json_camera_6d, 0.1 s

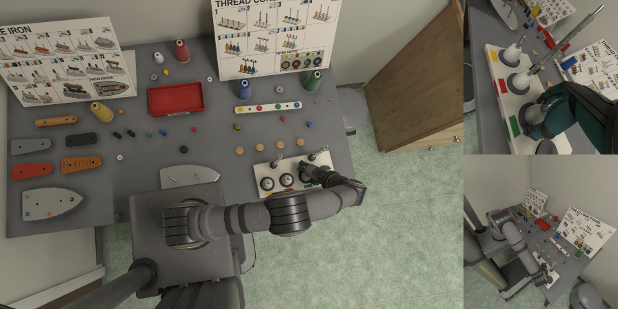R 260 73 1063, -1 19 98, -65 -74 14, 46, tips 12 10 105, 18 68 106, 3 69 105. Base. Camera 1095, 0 -20 -98
{"arm": {"position": [0.260, 0.073, 1.063], "rotation": [-0.756, 0.641, -0.132, -0.655, -0.742, 0.143], "gripper": 0.046, "thumb": [0.012, 0.010, 0.105], "index": [0.018, 0.068, 0.106], "middle": [0.003, 0.069, 0.105]}, "base": [0.000, 0.000, 0.000]}

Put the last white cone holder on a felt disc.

{"arm": {"position": [0.259, 0.064, 1.016], "rotation": [-0.756, 0.642, -0.131, -0.655, -0.742, 0.143], "gripper": 0.051, "thumb": [0.012, 0.007, 0.105], "index": [0.018, 0.071, 0.106], "middle": [0.004, 0.072, 0.105]}, "base": [0.000, 0.000, 0.000]}
